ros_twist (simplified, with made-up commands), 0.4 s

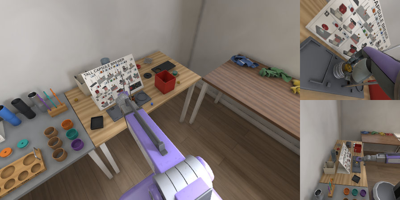R 713 -100 74, 11 -28 -95, 98 -13 15, 23, tips 14 29 122, 23 67 123, 6 66 123, -9 31 78, -18 32 70. Base. Camera 21 128 894, 55 -36 -75, -55 -84 0

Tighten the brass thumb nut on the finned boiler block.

twist: {linear: {x: 0.003, y: 0.000, z: -0.001}, angular: {x: 0.00, y: 0.00, z: -1.68}}
gripper: {position: 0.006}
thumb: {thumb_x: 0.003, thumb_y: 0.017, thumb_z: -0.006}
index: {index_x: 0.001, index_y: -0.010, index_z: -0.005}
middle: {middle_x: 0.000, middle_y: -0.009, middle_z: -0.005}
ring: {ring_x: 0.000, ring_y: -0.002, ring_z: -0.012}
little: {little_x: 0.003, little_y: -0.005, little_z: -0.016}
cmd_vel: {linear: {x: 0.000, y: 0.000}, angular: {z: 0.000}}
